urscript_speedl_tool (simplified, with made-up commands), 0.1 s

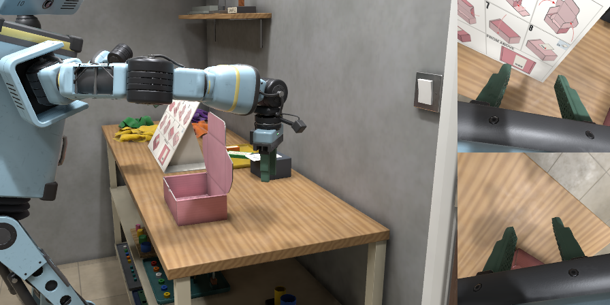R 95 389 1200, 0 100 0, -36 0 -93, 49. L -293 309 1836, 45 85 27, 52 0 -86, 60. Base. Camera 572, 0 27 96, 100 2 0

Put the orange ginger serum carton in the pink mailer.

right: speedl(in_tool([0.000, 0.000, 0.000, 0.00, 0.00, 0.00]), a=5)
right: rq_move(142)
left: speedl(in_tool([0.000, 0.000, 0.000, 0.00, 0.00, 0.00]), a=5)
left: rq_move(117)
set_base([0.071, 0.153, 0.31])
